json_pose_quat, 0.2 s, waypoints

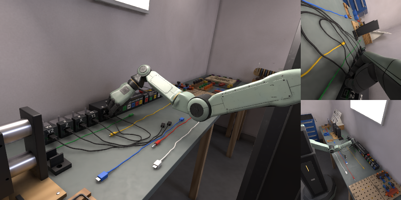R 126 -756 42, 5 -50 -86, 100 10 0, 3, tips 22 41 148, 21 72 150, 8 54 76, -14 51 67. Base. Camera 729 -132 425, -79 -52 -33, -58 81 9
{"arm": {"position": [0.126, -0.756, 0.042], "rotation": [0.193, 0.649, 0.715, -0.175], "gripper": 0.003, "thumb": [0.022, 0.041, 0.148], "index": [0.021, 0.072, 0.150], "middle": [0.008, 0.054, 0.076], "ring": [-0.014, 0.051, 0.067]}, "base": [0.000, 0.000, 0.000]}

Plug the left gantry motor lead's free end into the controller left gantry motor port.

{"arm": {"position": [0.125, -0.754, 0.043], "gripper": 0.000, "thumb": [0.023, 0.058, 0.142], "index": [0.024, 0.053, 0.143], "middle": [0.008, 0.054, 0.075], "ring": [-0.014, 0.052, 0.067]}, "base": [0.000, 0.000, 0.001]}
